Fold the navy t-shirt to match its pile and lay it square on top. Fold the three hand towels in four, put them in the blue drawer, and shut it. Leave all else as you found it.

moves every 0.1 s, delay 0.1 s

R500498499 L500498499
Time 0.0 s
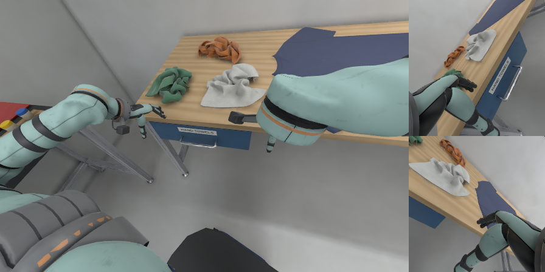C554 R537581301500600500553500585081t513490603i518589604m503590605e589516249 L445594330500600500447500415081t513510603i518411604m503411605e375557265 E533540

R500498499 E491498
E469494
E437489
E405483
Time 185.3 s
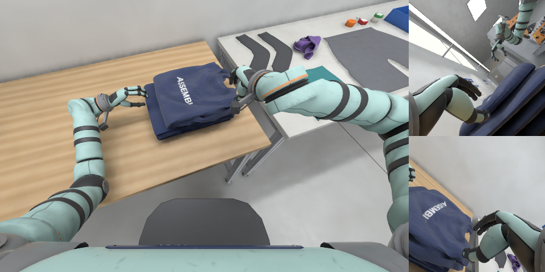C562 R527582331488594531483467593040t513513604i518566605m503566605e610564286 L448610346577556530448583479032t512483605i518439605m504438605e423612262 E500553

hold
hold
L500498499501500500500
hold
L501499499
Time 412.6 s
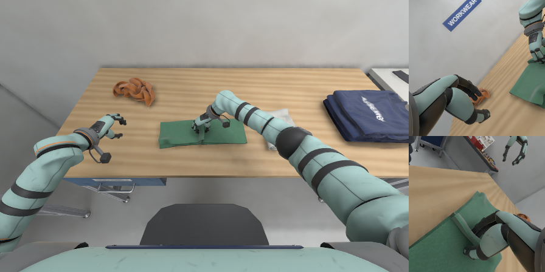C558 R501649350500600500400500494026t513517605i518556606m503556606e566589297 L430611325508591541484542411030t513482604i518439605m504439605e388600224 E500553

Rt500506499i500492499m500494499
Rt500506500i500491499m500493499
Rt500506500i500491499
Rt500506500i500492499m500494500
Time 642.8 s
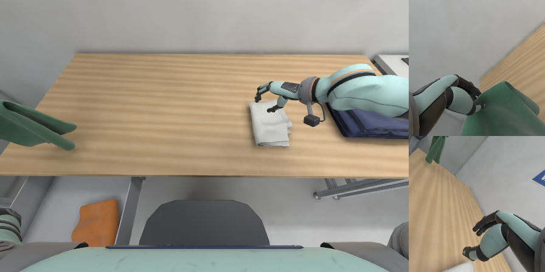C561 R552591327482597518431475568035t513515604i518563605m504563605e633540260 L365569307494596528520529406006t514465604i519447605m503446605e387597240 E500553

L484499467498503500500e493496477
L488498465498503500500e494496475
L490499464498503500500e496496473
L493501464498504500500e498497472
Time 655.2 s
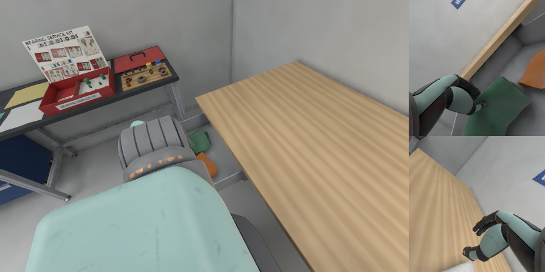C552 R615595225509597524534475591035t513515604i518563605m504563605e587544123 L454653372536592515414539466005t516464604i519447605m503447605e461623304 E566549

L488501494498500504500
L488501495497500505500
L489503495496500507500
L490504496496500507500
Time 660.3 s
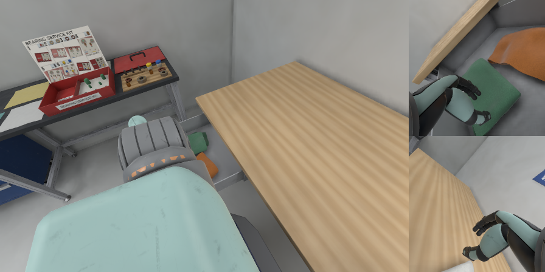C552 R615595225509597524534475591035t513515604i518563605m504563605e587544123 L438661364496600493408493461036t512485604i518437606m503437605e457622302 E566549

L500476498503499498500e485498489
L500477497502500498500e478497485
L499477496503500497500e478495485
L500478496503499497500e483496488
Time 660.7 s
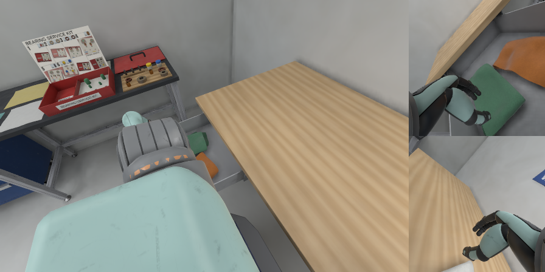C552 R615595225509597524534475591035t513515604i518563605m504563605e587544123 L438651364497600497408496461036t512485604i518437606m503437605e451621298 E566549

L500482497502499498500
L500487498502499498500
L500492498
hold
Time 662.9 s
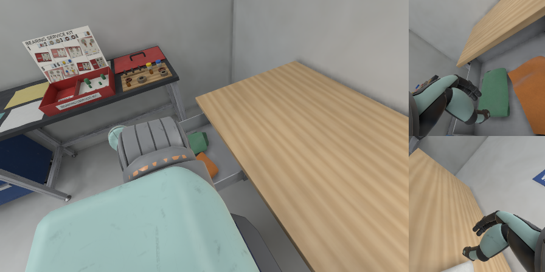C552 R615595225509597524534475591035t513515604i518563605m504563605e587544123 L441634342501600502453502412030t513482604i518440605m503439605e465627273 E566549

L501499490499487500500e525502503
L500499492499491501500e518501504
Le510500503
L499499499499499500500
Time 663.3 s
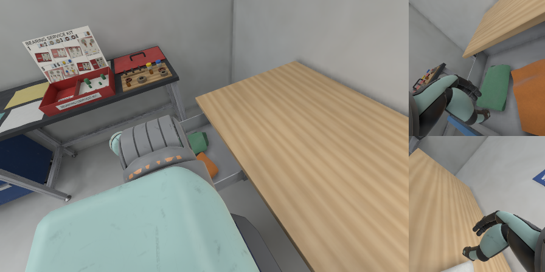C552 R615595225509597524534475591035t513515604i518563605m504563605e587544123 L441634337500600501471501404030t513482604i518440605m503439605e477628274 E566549

hold
hold
hold
hold
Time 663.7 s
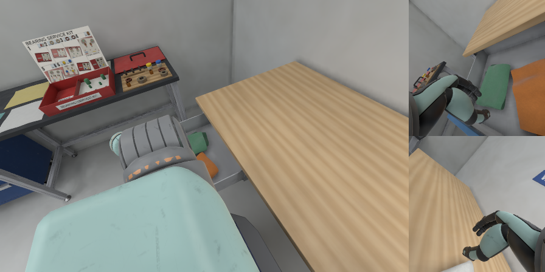C552 R615595225509597524534475591035t513515604i518563605m504563605e587544123 L441634337500600500472500404030t513482604i518440605m503439605e477628274 E566549

L499500501
L499500501
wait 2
E493501
E473504
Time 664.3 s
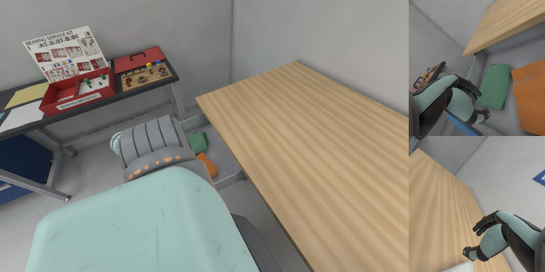C552 R615595225509597524534475591035t513515604i518563605m504563605e587544123 L441635337500600500472500404030t513482604i518440605m503439605e478628275 E566549

E442508
E409512
E381515
E363518
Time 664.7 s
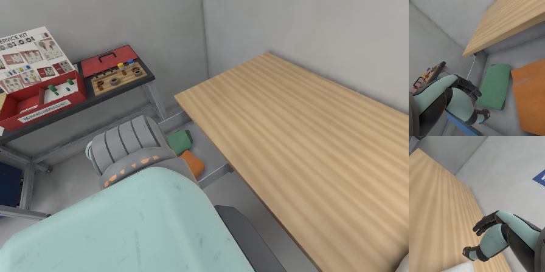C555 R613594248504597525515475596035t513515604i518563605m504563605e607543143 L420633322500600500493500400030t513482604i518440605m503439605e468627268 E554550

E356519
E362518
E380516
E407512
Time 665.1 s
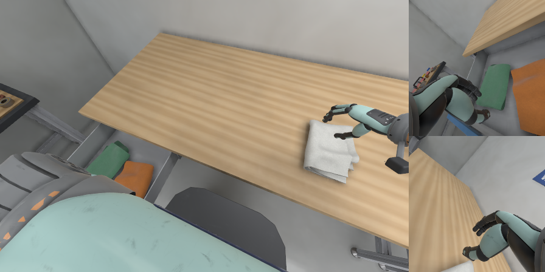C562 R582591307489597523458475587035t513515604i518563605m504563605e637540217 L381630258500600500551500414030t513482604i518440605m503439605e452624242 E519555

E442507
hold
hold
hold
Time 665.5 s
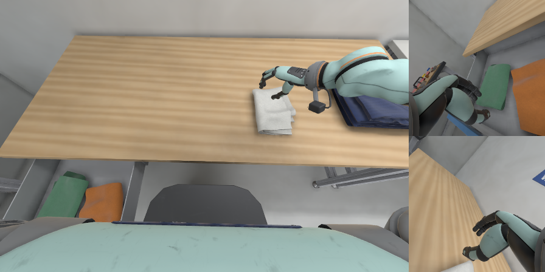C565 R553590329482597518432475569035t513515604i518563605m504563605e633539260 L378629219500600500575500434030t513482604i518440605m503439605e450623225 E501557

hold
hold
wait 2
L500499501 B500500501
L500499503500501500500 B500500504
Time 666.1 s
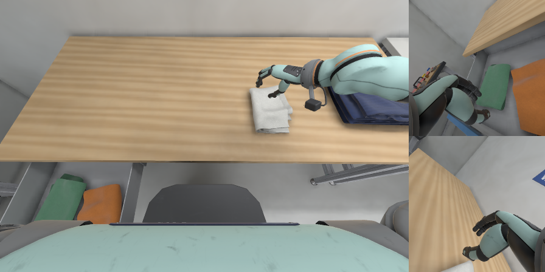C565 R552590329482597518431475568035t513515604i518563605m504563605e633539262 L378629217500600500576500435030t513482604i518440605m503439605e450623224 E500557

L499499506500502500500 B500500507
L499499508501502500500 B500500510
L500499511501503500500 B500500513
L501499513500503500500 B500500516
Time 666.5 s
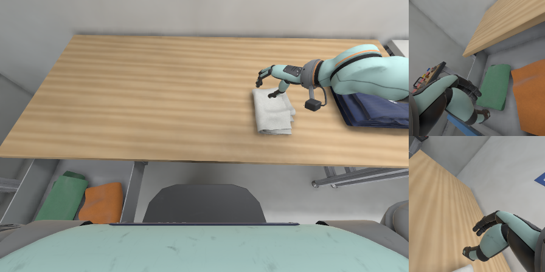C565 R552590329482597518431475568035t513515604i518563605m504563605e633539261 L378629221500600500574500433030t513482604i518440605m503439605e450623226 E500557

L501499515500503500500e500500512 B500500518
L501499516500504500500e499500513 B500500520
L501499517500505500500e500500511 B500500521
L501499518500504500500 B500500522
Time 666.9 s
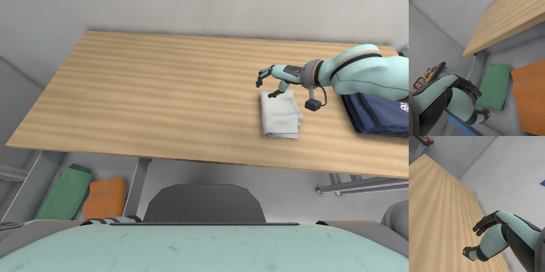C565 R552590329482597518431475568035t513515604i518563605m504563605e633539261 L379629228500600500570500429030t513482604i518440605m503439605e451623230 E500557

L502500518501504500500 B500500522
L502499517501504500500 B500500522
L502499517500504500500 B500500521
L503499516500504500500e502499512 B500500520
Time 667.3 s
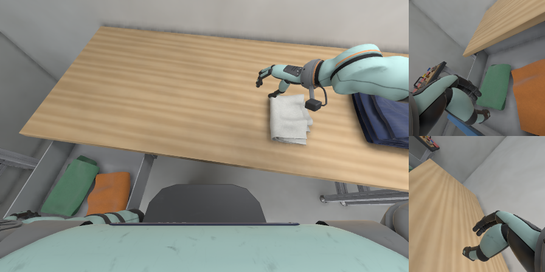C565 R552589329482597518431475568035t513515604i518563605m504563605e633539261 L380629236500600500566500425030t513482604i518440605m503439605e452623234 E500557

L503499514500504500500e502499511 B500500518
L502499512501503500500e502499509 B500500516
L502499510501503499500e502499507 B500500513
L502499507 B500500510
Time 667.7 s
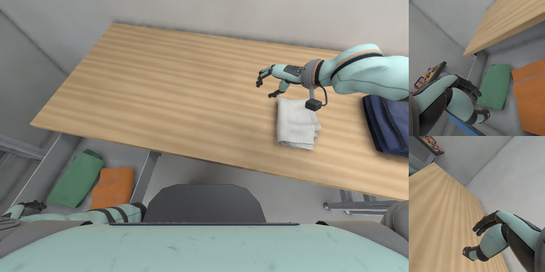C565 R552589329482597518431475568035t513515604i518563605m504563605e633539261 L381629242499600500562500421030t513482604i518440605m503439605e453622239 E500557

L501499504500501500500 B500500507
L500499502 B500500504
L500499501
hold
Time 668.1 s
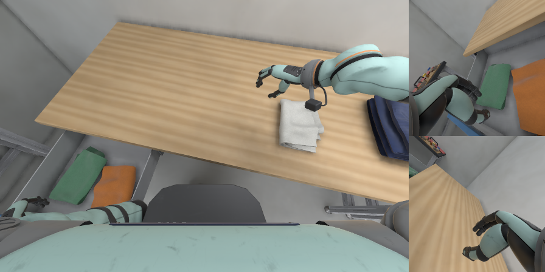C565 R552590329482597518431475568035t513515604i518563605m504563605e633539261 L382629244500600500560500420030t513482604i518440605m503439605e453622240 E500557

hold
L489504502500496500500e493498517
L479509504500493500500e486495532
L476510505500491500500e485493533
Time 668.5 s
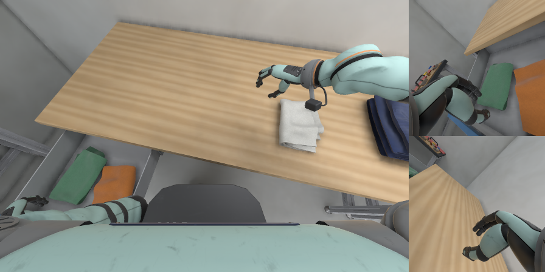C565 R552589329482597518431474568035t513515604i518563605m504563605e633539262 L378631245500600500563500423030t513482604i518440605m503439605e452622243 E500557

L476510505500491500500e486492529
L476510505499491500500e486492525
L478509505499492500500e488493521
L487505502500495500500e494495512
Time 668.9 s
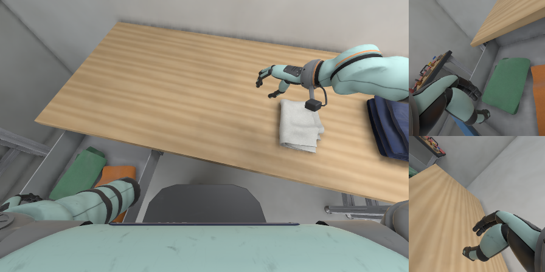C565 R552590329482597518431475568035t513515604i518563605m504563605e633539261 L368636248501600500573500432030t513482604i518440605m503439605e445618255 E500557

L496500500500498501500e499498504
hold
L500499499
L500499500
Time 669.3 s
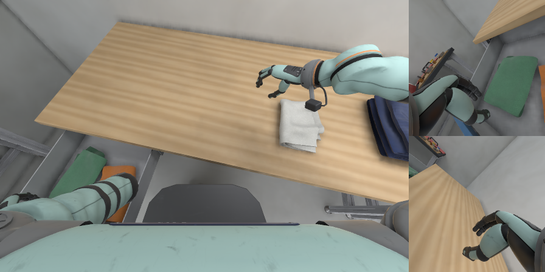C565 R552589329482597518431475568035t513515604i518563605m504563605e633539261 L366637248500600500575500434030t513482604i518440605m503439605e443617259 E500557

L500499502 B500500502
L500499504500501500500 B500500505
L501499507 B500500508
L503499510500502500500 B500500511
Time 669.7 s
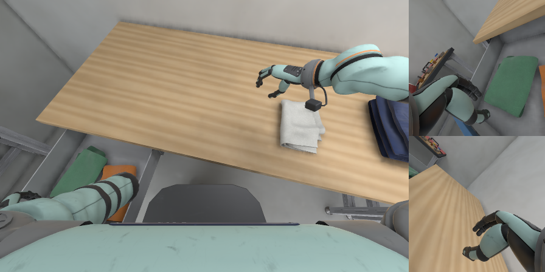C565 R552589329482597518431475568035t513515604i518563605m504563605e633539261 L366637250500600500574500433030t513482604i518440605m503439605e444617259 E500557

L504499512500503500500 B500500513
L504499515500504499500 B500500516
L505499517501504499500 B500500518
L506499518501504500500 B500500520
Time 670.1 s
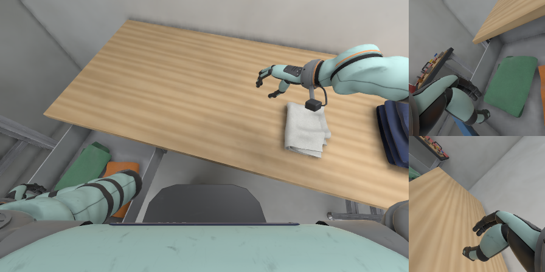C565 R552589329482597518431475568035t513515604i518563605m504563605e633539260 L368637256500600500571500430030t513482604i518440605m503439605e446616261 E500557

L506499519500504500500 B500500521
L507499520500504500500 B500500522
L508499520500505500500e510495508 B500500522
L507499519500505500500e509495508 B500500522
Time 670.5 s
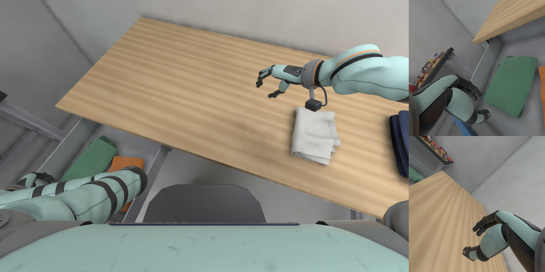C565 R552589329482597518431475568035t513515604i518563605m504563605e633539260 L371637265500600500567500426030t513482604i518440605m503439605e451615264 E500557

L507499518501504500500e509496506 B500500521
L507499517501504500500 B500500520
L507499516500504500500 B500500518
L507499514500503500500 B500500516
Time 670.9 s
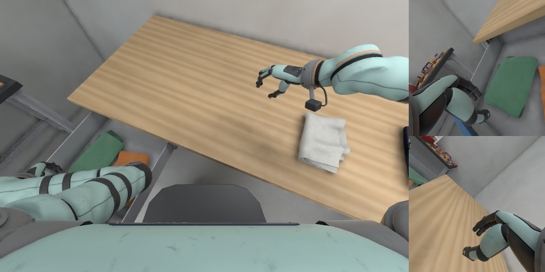C565 R552589329482597518431475568035t513515604i518563605m504563605e633539260 L375637273500600500562500421030t513482604i518440605m503439605e454613266 E500557

L506499511501503500500 B500500514
L504499508 B500500511
L503499506500501500500 B501500508
L502499503500501500500 B501500505
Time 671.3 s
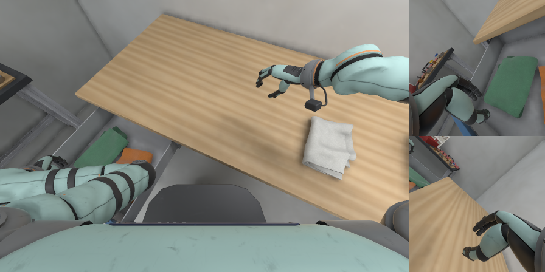C565 R552589329482597518431475568035t513515604i518563605m504563605e633539261 L377637278500600500559500419030t513482604i518440605m503439605e457612267 E500557

hold
hold
hold
Le500503495
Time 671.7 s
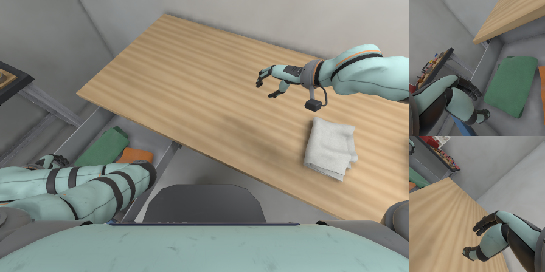C565 R552589329482597518431475568035t513515604i518563605m504563605e633539261 L378637279500600500558500419030t513482604i518440605m503439605e457612267 E500557

Le499512477
L499499499e496519459
Le492520450
Le488518446
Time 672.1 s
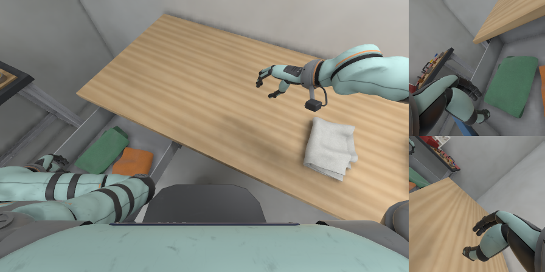C565 R552590329482597518431475568035t513515604i518563605m504563605e633539261 L377636279500600500558500419030t513482604i518440605m503439605e456617257 E500557

Le484514445
Le479510444
Le475505443
Le470500443
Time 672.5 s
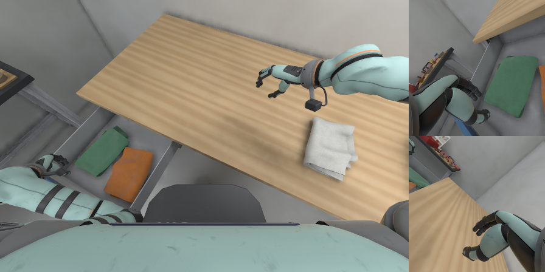C565 R552589329482597518431475568035t513515604i518563605m504563605e633539261 L377637279500600499558500419030t513482604i518440605m503439605e449623234 E500557

L499499499e466494444
Le462488446
Rt500502500i500498500m500497500 L500498499t500499500i500501500m500501500e459483451
R499500500500501500500t500503500m500499500 L505494504501501500500t500497500i500502500e466484467
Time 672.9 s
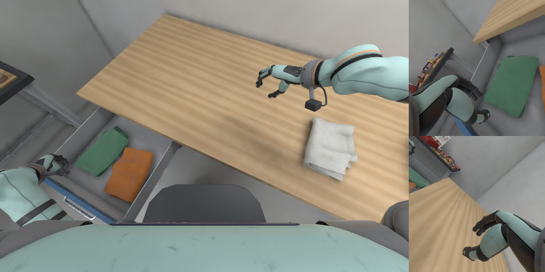C565 R552590329482597518431475568035t513515604i518563605m504563605e633539262 L377637279499600499558500419030t513482604i518440605m503439605e435621210 E500557

R498501501499503499500t500509499i500495499m500497499 L511489510502503500500t500499500i500501500e475489484
R498503501498505498500t500501500i500499500m500499500 L518482517502505500500t500496500i500502500m500501500e480493497
R497504501498506498500t500506499i500495499m500496499 L524478523502507500500t500501500i500499500e485499510
R496504502498506498500t500498500i500500501m500499500 L527477525502507500500
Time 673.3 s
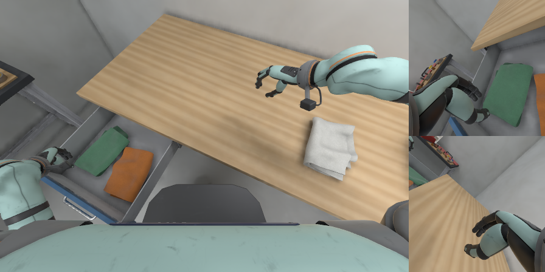C565 R551591330485597517435477572027t513520604i518560605m504560605e633540263 L384631286499600501554502416026t513479604i518442605m503440605e423616202 E500557

R496504502498507498500 L529478524502507501500
R496504502498507498500 L531480524502508501500
R497504501498506498500 L533483524502508500500
R497504502498506498500 L535486524502507500500
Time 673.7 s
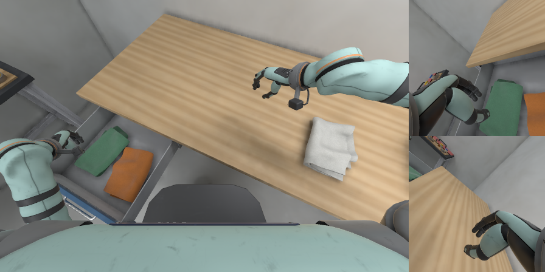C565 R550594331489598515442482579028t513519604i518560606m504559605e631543267 L397623297498600504544505410028t513481604i518440605m503441605e420618211 E500557

R497505502498505499500 L536488523501507500500
R497505502498504499500 L536489521501507500500
R498505502498504499500 L537490520501507500500
R498504502499505499500 L538491519501506500500
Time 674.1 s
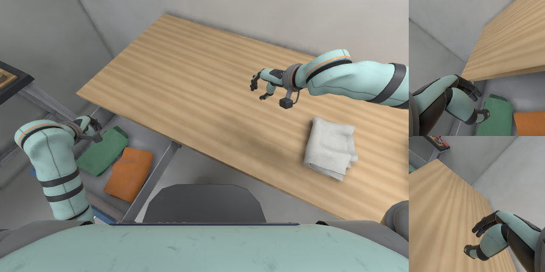C565 R549596332492599512448486584028t513519604i518560606m504559605e629546271 L413618307497600506534506406028t513481604i518440605m503441605e423620223 E500557

R498504503499505498500 L539491519501507499500e504501524
R497505503498504498500 L539492517501507499500e501499522
R497505502498504499500 L539494516501506500500e509500522
R497505502499504499500 L540495516501506500500e507499522
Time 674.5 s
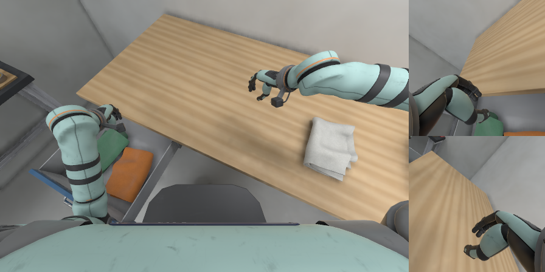C565 R548599334495599510453489588028t513519604i518560606m504559605e627548274 L431615315498600507525507403028t513481604i518440605m503441605e426621234 E500557

R497505502499504499500 L541496515501507499500e501497522
R497505502498504499500 L542497514500507499500e505497523
R496506503498504499500 L542498514499507499500e505496526
R495506503498504499500 L542499513498507499500e507495526
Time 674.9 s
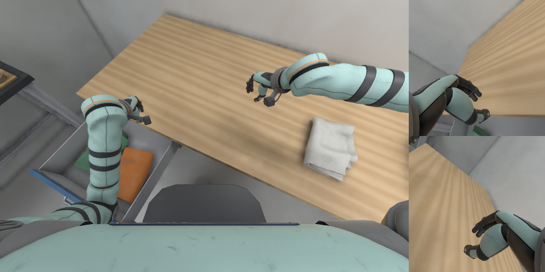C565 R547602335497600507459492591028t513519604i518560606m504559605e624551277 L449614322498600507515508401028t513481604i518440605m503441605e430620244 E500557

R495506503498504499500 L541499511498507499500e506493527
R494505503498503499500 L542498510498506499500e508492527
R494505503498503499500 L542498509497506499500e508491528
R494506503498504499500 L543498508497507499500e506488529
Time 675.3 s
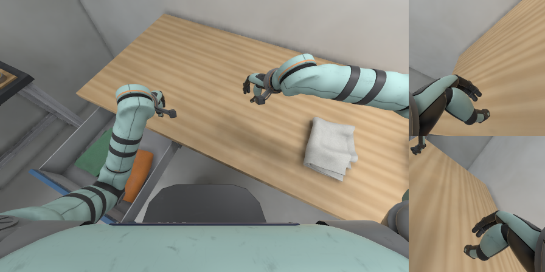C565 R544606337499600504464496593028t513519604i518560606m504559605e621553280 L468614327499600504506504400028t513481604i518440605m503441605e433617255 E500557

R494506503498504499500 L542498507498506499500e506487528
R494504502498503499500 L534499505498505499500e504488524
R496503501 L525499503499504499500e501490519
R498501500499501500500 L513498501e498494511
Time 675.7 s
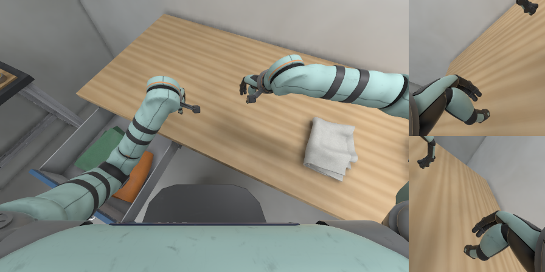C565 R542609338500600500469500595028t513519604i518560606m504559605e617555284 L485614330499600500498500400028t513481604i518440605m503441605e436612267 E500557

hold
hold
hold
hold
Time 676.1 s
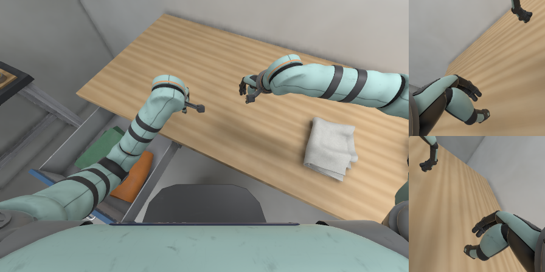C565 R542609338500600500469500595028t513519604i518560606m504559605e617556285 L487614331500600501497501400028t513481604i518440605m503441605e436611270 E500557

R498498499
L498498499
hold
hold
hold
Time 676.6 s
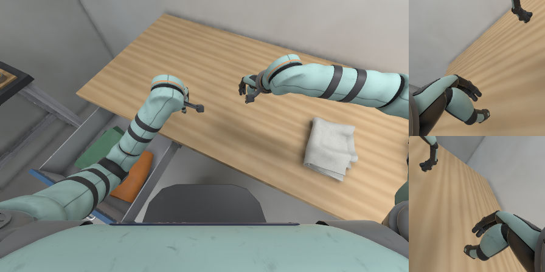C565 R542609338500600500469500595028t513519604i518560606m504559605e616556285 L487614331500600500497500400028t513481604i518440605m503441605e436611270 E500557

B500500502
B500500508
B500500517
B500500527
B500500536
